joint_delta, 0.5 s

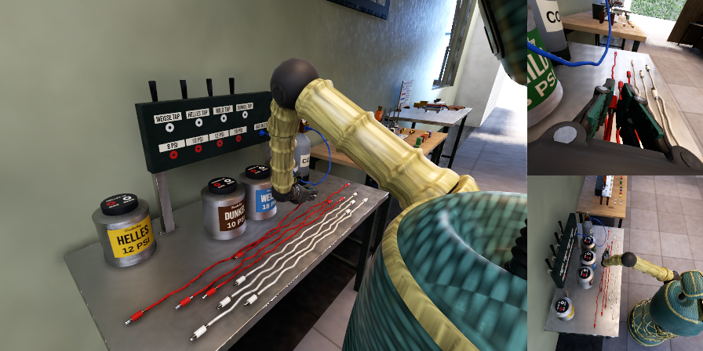R joints 125 -8 -19 107 -83 -46 -16, 724 -538 99, 8 -92 -39, -99 -3 -13, 14. Torso joints 501. Base. Camera 81 315 638, 69 -61 -39, -66 -75 0

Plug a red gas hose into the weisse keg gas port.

R665596603483766435482486 B500500500
